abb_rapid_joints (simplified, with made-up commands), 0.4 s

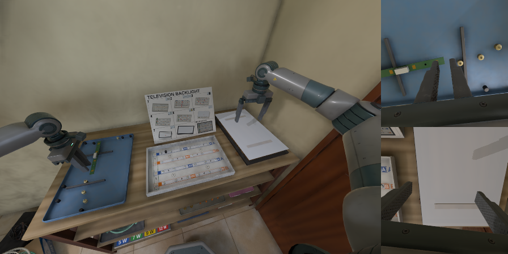R joints 85 52 -75 85 -94 100 -149, 660 -414 174, 0 0 -100, 0 -100 0, 128. L joints 74 69 -79 110 84 -88 -43, 530 430 77, 0 -1 -100, -99 -11 0, 22. Torso joints 677. Base. Camera 139 -11 610, 75 -10 -66, -14 -99 0
T_ROB_R: MoveAbsJ [85.1,52.4,-75.3,84.6,-94.0,100.4,-148.5], v10, fine, tool0;
T_ROB_R: g_MoveTo 128.0;
T_ROB_L: MoveAbsJ [74.2,68.7,-78.6,110.1,83.6,-88.4,-42.6], v10, fine, tool0;
T_ROB_L: g_MoveTo 21.7;
Set_torso [676.7];
Set_base [0.0,0.0,0.0];

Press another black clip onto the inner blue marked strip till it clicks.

T_ROB_R: MoveAbsJ [85.1,52.3,-75.3,84.5,-94.1,100.4,-148.6], v10, fine, tool0;
T_ROB_L: MoveAbsJ [70.4,84.1,-78.0,117.5,84.8,-84.0,-50.0], v300, fine, tool0;
Set_base [0.0,0.1,0.0];
